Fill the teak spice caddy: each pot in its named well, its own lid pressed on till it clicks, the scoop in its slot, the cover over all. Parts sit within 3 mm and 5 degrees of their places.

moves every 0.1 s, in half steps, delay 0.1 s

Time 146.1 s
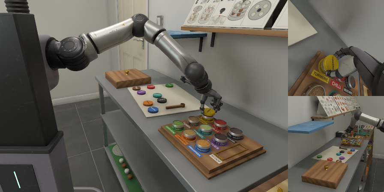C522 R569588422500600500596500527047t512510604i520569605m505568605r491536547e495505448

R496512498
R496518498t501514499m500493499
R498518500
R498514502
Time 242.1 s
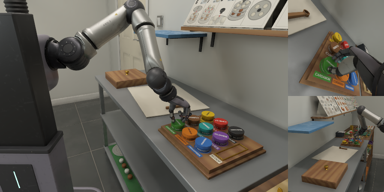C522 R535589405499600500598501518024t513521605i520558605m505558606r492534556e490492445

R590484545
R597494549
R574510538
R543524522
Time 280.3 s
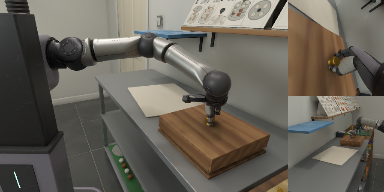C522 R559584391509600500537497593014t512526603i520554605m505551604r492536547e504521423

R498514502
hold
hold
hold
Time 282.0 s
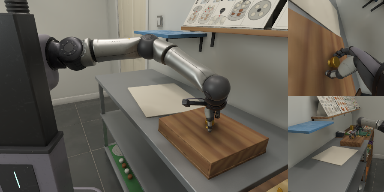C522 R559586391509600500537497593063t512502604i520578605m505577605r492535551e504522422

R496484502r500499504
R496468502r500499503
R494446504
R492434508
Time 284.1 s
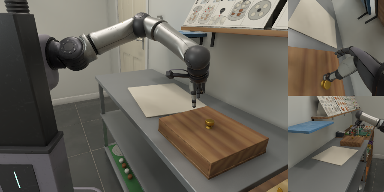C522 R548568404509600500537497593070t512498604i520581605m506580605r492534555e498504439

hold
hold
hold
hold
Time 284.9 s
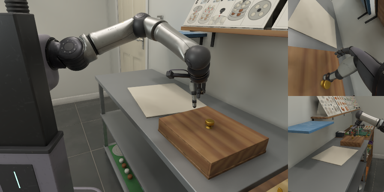C522 R548568404509600500537497593070t512498604i520581605m506580605r492534555e498504439

done
